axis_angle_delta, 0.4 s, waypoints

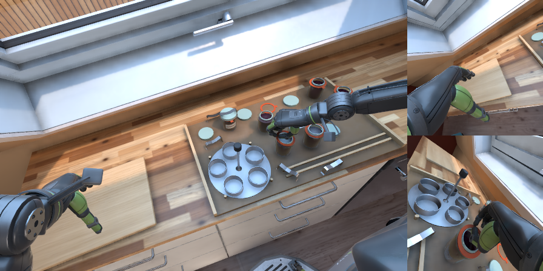R 459 -233 97, 22 19 -96, 72 63 30, 0, tips 17 35 106, 19 53 108, 7 44 67, -10 42 60, -22 40 55. L 463 337 306, 0 0 -100, -100 0 0, 96, tips 15 12 123, 21 -106 124, 4 -106 125, -13 -107 122, -28 -104 102. Base. Camera 149 156 720, 60 -23 -77, -53 -84 -16

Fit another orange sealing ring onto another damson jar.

right position: 0.0 0.0 -0.1; rotation: 0.94 -0.32 0.13 0.1; gripper: 1.3; thumb: 0.0 -1.0 0.1; index: -0.1 1.0 0.0; middle: 0.0 0.0 0.2; ring: 0.0 -0.1 0.4; little: 0.1 -0.1 0.3
left position: 0.0 0.0 0.0; thumb: 0.0 0.0 0.0
base: 0.0 0.0 0.0
